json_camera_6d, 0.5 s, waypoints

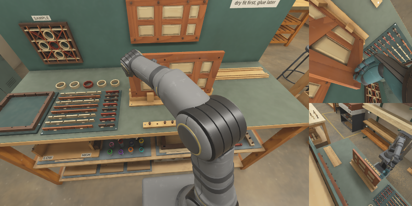R -105 -184 654, -6 -70 71, -35 69 64, 4, tips 13 31 104, 20 48 105, 5 46 105. Base. Head -5 48. Camera 1494, 0 -67 -74
{"arm": {"position": [-0.105, -0.184, 0.654], "rotation": [0.935, 0.209, 0.286, -0.349, 0.686, 0.639], "gripper": 0.004, "thumb": [0.013, 0.031, 0.104], "index": [0.020, 0.048, 0.105], "middle": [0.005, 0.046, 0.105]}, "base": [0.000, 0.000, 0.000], "head": [-0.086, 0.839]}

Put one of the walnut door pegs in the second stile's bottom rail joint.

{"arm": {"position": [-0.105, -0.187, 0.656], "rotation": [0.956, 0.168, 0.242, -0.289, 0.696, 0.658], "gripper": 0.000, "thumb": [0.015, 0.046, 0.098], "index": [0.018, 0.038, 0.102], "middle": [0.004, 0.039, 0.102]}, "base": [0.000, 0.000, 0.000], "head": [-0.088, 0.839]}
